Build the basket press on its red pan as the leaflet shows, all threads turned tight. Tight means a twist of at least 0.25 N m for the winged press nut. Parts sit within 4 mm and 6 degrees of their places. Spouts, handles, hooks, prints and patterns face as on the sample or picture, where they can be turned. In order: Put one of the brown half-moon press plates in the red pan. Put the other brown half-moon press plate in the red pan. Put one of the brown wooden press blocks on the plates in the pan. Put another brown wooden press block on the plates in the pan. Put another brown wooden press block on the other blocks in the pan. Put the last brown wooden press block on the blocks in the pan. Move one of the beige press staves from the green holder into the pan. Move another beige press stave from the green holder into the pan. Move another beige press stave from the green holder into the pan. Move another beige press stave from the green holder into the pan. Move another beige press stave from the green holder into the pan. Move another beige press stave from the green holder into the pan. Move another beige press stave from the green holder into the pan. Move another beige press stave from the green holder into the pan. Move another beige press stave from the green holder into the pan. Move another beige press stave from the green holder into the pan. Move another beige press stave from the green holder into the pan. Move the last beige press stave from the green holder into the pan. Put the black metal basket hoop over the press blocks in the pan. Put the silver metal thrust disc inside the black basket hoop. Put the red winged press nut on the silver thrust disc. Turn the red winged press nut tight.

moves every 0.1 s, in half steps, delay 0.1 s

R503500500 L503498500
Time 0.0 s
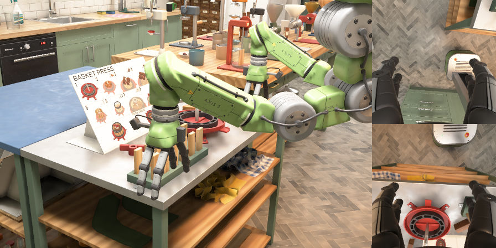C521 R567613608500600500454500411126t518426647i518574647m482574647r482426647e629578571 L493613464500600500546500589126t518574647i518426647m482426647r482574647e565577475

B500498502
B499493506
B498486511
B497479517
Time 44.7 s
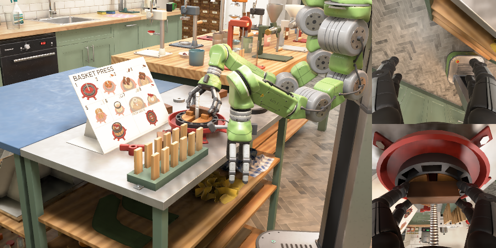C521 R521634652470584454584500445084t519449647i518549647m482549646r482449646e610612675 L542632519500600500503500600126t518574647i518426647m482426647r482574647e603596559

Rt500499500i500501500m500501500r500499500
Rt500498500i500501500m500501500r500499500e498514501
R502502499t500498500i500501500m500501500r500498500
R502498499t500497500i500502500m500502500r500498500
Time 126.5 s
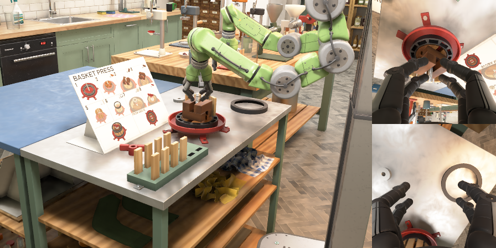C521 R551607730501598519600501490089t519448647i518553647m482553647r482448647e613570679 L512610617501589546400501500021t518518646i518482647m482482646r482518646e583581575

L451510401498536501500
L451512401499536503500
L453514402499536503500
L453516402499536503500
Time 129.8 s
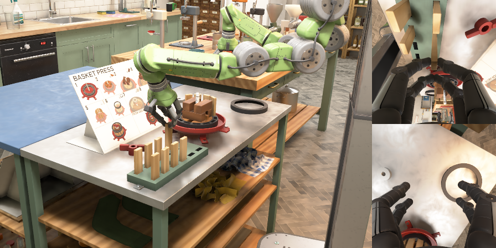C521 R551607729501598519600501490089t519448647i518553647m482553647r482448647e613570679 L493616577522589539414500550006t518511646i518489646m482495646r482506646e558563564

L559480590502482499500
L565486596502480499500e571532533
L567488595502480499500
L568488592502482499500
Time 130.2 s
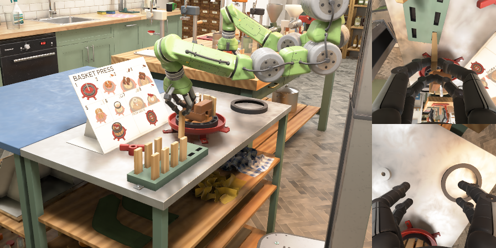C521 R552607729501598519600501490089t519448647i518553647m482553647r482448647e613570679 L504612594517590541408499539006t518511646i518489646m482495646r482506646e570568570

L568488592502482499500
L569486591502480499500
L570486593501480497500
L569488594501482497500
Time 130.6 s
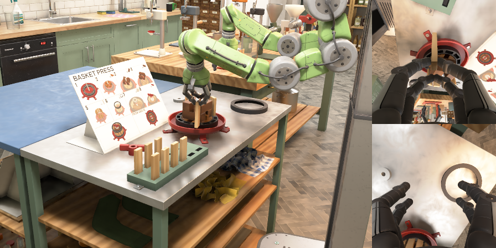C521 R551607729501598519600501490089t519448647i518553647m482553647r482448647e613570679 L520609616510590543403499524006t518511646i518489646m482495646r482506646e587578575

L564492594502482499500
L555500595503482498500
L545510594503482498500
L530516578502484499500
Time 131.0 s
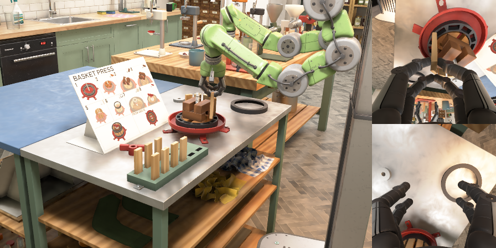C521 R552607730501598519600501490089t519448647i518553647m482553647r482448647e613570679 L532609637505589545401500510006t518511646i518489646m482495646r482506646e593584578

L515516554503490501500
L505510527
hold
L502500499500498500500
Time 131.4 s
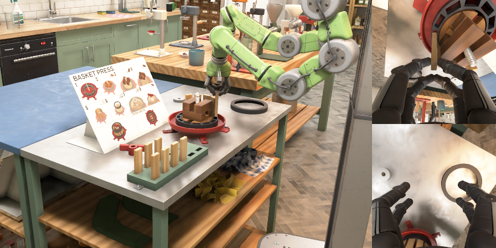C521 R551607730501598519600501490089t519448647i518553647m482553647r482448647e613570679 L535611647502589545400500504006t518511646i518489646m482495646r482506646e594586579

hold
hold
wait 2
L501500497
L500500496
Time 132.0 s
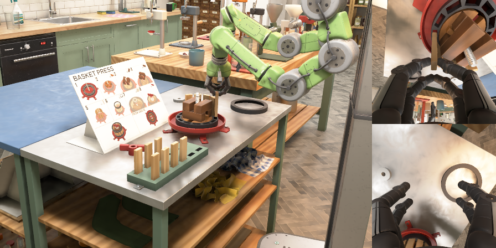C521 R552607730501598519600501490089t519448647i518553647m482553647r482448647e613570679 L535611647502589545400500503006t518511646i518489646m482495646r482506646e594586579

hold
hold
hold
L502506499501498502500
L501510497501496502500
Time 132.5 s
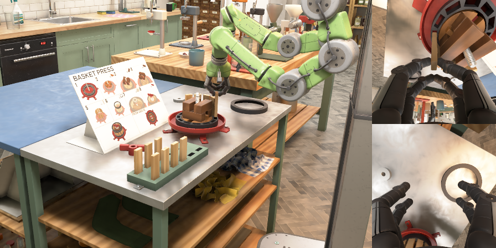C521 R552607730501598519600501490089t519448647i518553647m482553647r482448647e613570679 L535612647501589545400500503006t518511646i518489646m482495646r482506646e594586579

L501510497
L502510499
L502516499
L502522499
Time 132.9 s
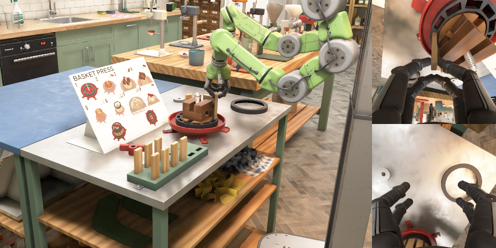C521 R552607730501598519600501490089t519448647i518553647m482553647r482448647e613570679 L535614647500589546400500501006t518511646i518489646m482495646r482506646e595587579

L502524496
L503520498
L502510499
hold
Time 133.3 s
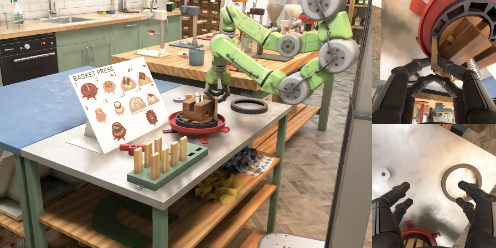C521 R551607730501598519600501490089t519448647i518553647m482553647r482448647e613570679 L535619647500589546400499501006t518511646i518489646m482495646r482506646e596589578

hold
L503500498t500488495i500518492m500517491r500483492
L503502498t500496498i500507497m500506497r500494497
Lt500501500i500499500m500499500r500501500
L502498499t500501500i500499500m500499500r500501500
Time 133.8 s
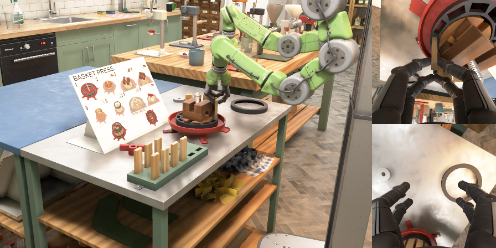C521 R552607730501598519600501490089t519448647i518553647m482553647r482448647e613570679 L535620646500589546400499501009t518512646i518488646m482494646r482507646e596589578

L501480497t500501500i500498500m500499500r500502500
L497464492t500502500i500498500m500498500r500502500
L490462473500504500500t500506500i500495500m500493500r500507500
L482472452500510500500i500495500m500490500r500508500
